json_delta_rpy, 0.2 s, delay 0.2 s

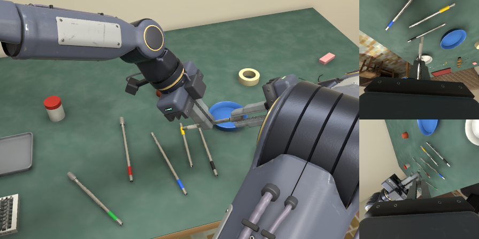R 630 -142 170, 0 85 -53, -33 -50 -80, 11. L 628 -75 137, 17 -52 -84, 98 9 15, 7. Camera 131 -233 655, 65 29 -70, 38 -92 -2

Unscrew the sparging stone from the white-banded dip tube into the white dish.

{"right": {"position": {"x": -0.6, "y": -0.6, "z": -0.1}, "rotation": {"roll": -2.5, "pitch": -21.7, "yaw": 14.6}, "grip": 0.00}, "left": {"grip": 0.00}}
